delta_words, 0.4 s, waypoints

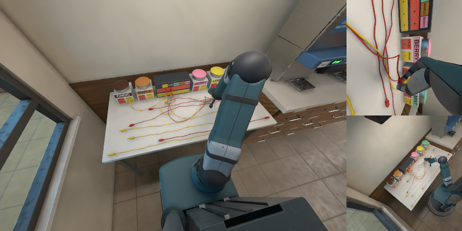R 330 645 635, 61 75 26, -44 5 89, 1, tips 15 36 124, 16 59 126, 7 45 63. Base. Head -12 55. Camera 733, 0 82 57, 100 0 0

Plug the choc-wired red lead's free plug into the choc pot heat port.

R left 152 up 2 near 20 tipnear 2 ccw 16 tipright 1 close 1t503525490i505474488m500500500 B500500500 E501500
